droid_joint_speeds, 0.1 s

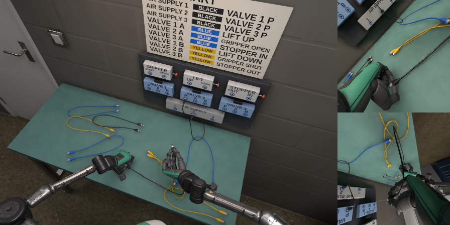R joints 129 35 -107 122 52 -33 -71, 524 87 230, 89 46 2, -26 53 -81, 4, tips 14 37 125, 25 55 126, 6 56 126, -10 43 57, -22 42 52. L joints 87 88 -89 120 68 -43 24, 487 316 -4, 0 0 -100, -96 29 0, 3, tips 17 -33 106, 19 -59 107, 7 -44 74, -9 -40 66, -21 -39 59. Torso joints 182. Base. Camera 102 -47 1104, 56 20 -80, 33 -94 -1

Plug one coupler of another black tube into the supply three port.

[0.00, 0.01, 0.00, 0.01, 0.00, 0.00, 0.00, 1.00, 0.000, 0.000, 0.000, 0.000, 0.000, 0.000, 0.000, 0.000, 0.000, 0.000, 0.000, 0.000, 0.000, 0.000, 0.000, 0.00, 0.00, 0.00, 0.01, -0.01, 0.00, 0.01, 1.00, 0.005, -0.023, -0.011, 0.004, 0.017, -0.009, 0.000, 0.000, 0.000, 0.000, 0.000, 0.000, 0.000, 0.000, 0.000, 0.000, 0.000, 0.000, 0.00]
